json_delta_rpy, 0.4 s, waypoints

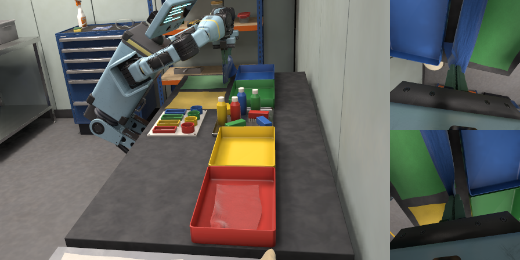R 536 -83 136, 1 0 -100, 100 -3 1, 3. L 541 122 136, 0 2 -100, -100 3 0, 2. Base. Camera 711 -2056 618, -17 90 -39, 99 15 -8

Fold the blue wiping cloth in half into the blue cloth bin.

{"right": {"position": {"x": 36.8, "y": -1.5, "z": -11.7}, "rotation": {"roll": -0.1, "pitch": -0.2, "yaw": 0.0}}, "left": {"position": {"x": 36.3, "y": -1.0, "z": -12.7}, "rotation": {"roll": 0.0, "pitch": -0.2, "yaw": 0.0}, "grip": 0.03}, "base": {"forward": 0.0, "left": 0.1, "turn_left": 0.0}}
